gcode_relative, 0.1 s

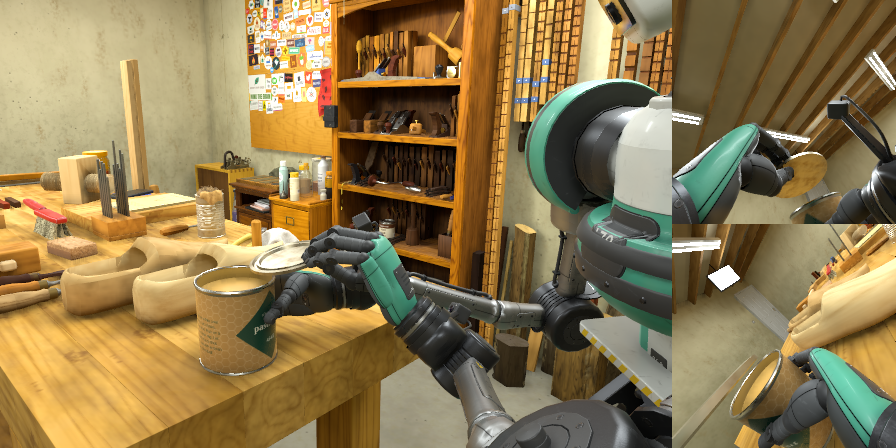R 545 -135 73, 66 75 -10, 75 -66 0, 96, tips 15 -13 123, 21 105 124, 4 103 125, -13 103 122, -28 97 106. L 437 -99 157, 92 -39 0, 0 1 -100, 0, tips 16 -40 123, 22 -54 126, 5 -53 125, -12 -52 122, -28 -51 109. Camera 412 526 355, 0 -97 -24, -100 0 0

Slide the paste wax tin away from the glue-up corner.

T1 G91 G1 X0.0 Y0.1 Z0.0 A0.0 B0.0 C0.0 S86.7
T1 M100 (middle) 0.0 0.7 -1.0
T1 M100 (ring) 0.0 1.2 -0.5
T2 G91 G1 X2.0 Y0.1 Z-0.2 A0.2 B-0.5 C0.0 S0.0
